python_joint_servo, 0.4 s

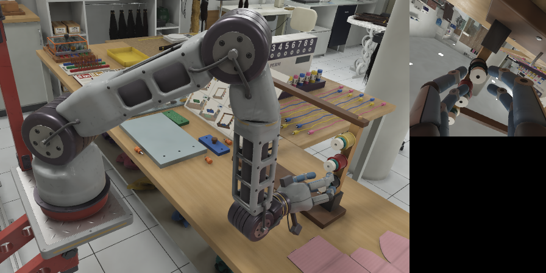R joints 49 52 123 -49 -86 -118, 801 -330 130, 100 -1 -1, 0 85 -53, 34, tips 19 -25 147, 18 25 147, -18 25 146, -18 -25 147. Torso joints 440. Base. Camera 119 -678 648, 54 67 -51, 81 -59 8
arm.servo_j([0.861, 0.899, 2.146, -0.857, -1.500, -2.061])
arm.gripper.move(0.034)
arm.move_thumb(0.019, -0.025, 0.147)
arm.move_index(0.018, 0.025, 0.147)
arm.move_middle(-0.018, 0.025, 0.146)
arm.move_ring(-0.018, -0.025, 0.147)
torso.move(0.440)
base.move(0.000, 0.000, 0.000)

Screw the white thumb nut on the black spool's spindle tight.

arm.servo_j([0.841, 0.905, 2.171, -0.834, -1.517, -2.920])
arm.move_middle(-0.018, 0.025, 0.147)
